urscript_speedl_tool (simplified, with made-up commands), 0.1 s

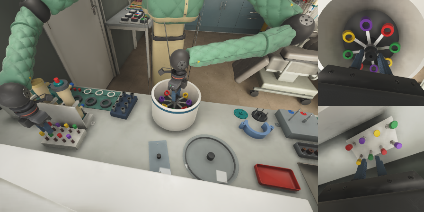R -499 549 379, 1 100 0, 95 -1 -32, 26. L 93 521 577, 1 100 0, 53 -1 85, 40. Base. Camera 1429, 0 72 70, 100 -1 0

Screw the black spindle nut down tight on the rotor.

right: speedl(in_tool([0.000, 0.000, 0.000, 0.00, 0.00, 0.00]), a=5)
right: rq_move(194)
left: speedl(in_tool([0.000, 0.000, 0.000, -0.01, 0.00, -0.02]), a=5)
left: rq_move(163)
set_base([0.000, 0.000, 0.00])
